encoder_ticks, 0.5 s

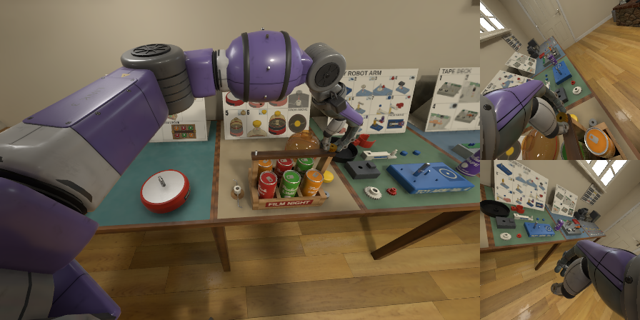R joints 153 97 -97 129 -106 88 -131, 409 -400 268, 0 0 -100, 94 -34 0, 22, tips 15 28 125, 23 65 125, 6 65 125, -10 40 66. L joints 126 26 -92 83 89 -54 9, 602 -17 200, 1 0 -100, -63 77 0, 17, tips 16 -30 124, 24 -62 126, 6 -62 126, -10 -43 56. Torso joints 377. Base. Head 29 44. Camera 175 40 480, 63 35 -69, 49 -87 0
3787,3149,941,3513,839,3054,562,22,15,28,125,23,65,125,6,65,125,-10,40,66,3481,2340,1003,2998,3064,1428,2147,17,16,-30,124,24,-62,126,6,-62,126,-10,-43,56,377,0,0,2048,2378,2548

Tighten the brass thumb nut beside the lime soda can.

3782,3150,936,3515,835,3049,564,22,15,28,125,23,66,126,6,65,125,-10,40,66,3407,2257,1118,2748,3321,1251,1510,19,16,-29,124,24,-63,126,6,-63,126,-10,-43,56,380,0,0,2048,2378,2548
